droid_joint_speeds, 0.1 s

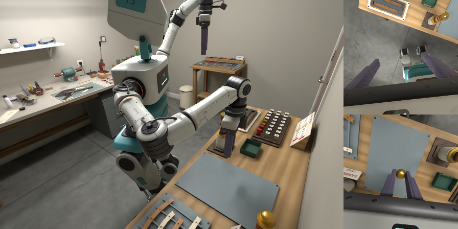R joints 85 53 -71 99 -91 106 -116, 468 -288 144, 0 -1 -100, 32 95 -1, 27. L joints 160 29 -117 87 148 -107 52, 337 160 439, 0 0 -100, 0 -100 0, 128. Torso joints 336. Base. Camera 389 -832 604, -22 85 -49, 97 22 -5

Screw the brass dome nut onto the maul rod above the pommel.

[0.58, -0.35, -0.45, -0.10, 0.39, -0.10, -0.35, 1.00, 0.01, 0.00, -0.01, 0.01, 0.01, 0.01, 0.00, 0.00, 0.001, 0.000, 0.000, 0.00]
